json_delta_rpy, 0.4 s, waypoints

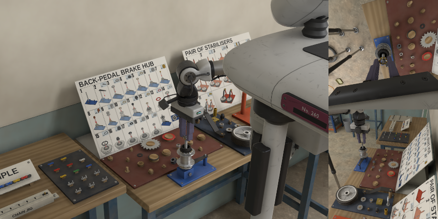R 606 10 163, -1 0 -100, 100 9 -1, 24. Camera -442 791 948, 74 -49 -47, -55 -84 1

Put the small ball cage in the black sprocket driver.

{"arm": {"position": {"x": 0.3, "y": 0.0, "z": -32.2}, "rotation": {"roll": 0.0, "pitch": -0.1, "yaw": 0.0}, "grip": 0.16}}
